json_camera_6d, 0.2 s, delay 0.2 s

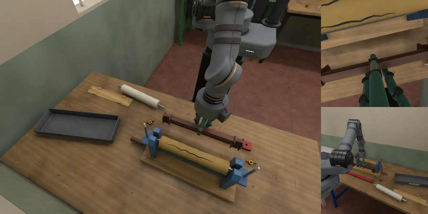R 170 88 641, 2 61 80, -99 10 -5, 33. Base. Camera 690, -2 -60 -80
{"arm": {"position": [0.170, 0.088, 0.641], "rotation": [0.109, 0.790, -0.604, -0.994, 0.097, -0.053], "gripper": 0.033}, "base": [0.000, 0.000, 0.000]}

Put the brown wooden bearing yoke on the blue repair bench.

{"arm": {"position": [0.173, 0.127, 0.698], "rotation": [0.110, 0.787, -0.607, -0.994, 0.098, -0.053], "gripper": 0.000}, "base": [0.000, 0.000, 0.000]}
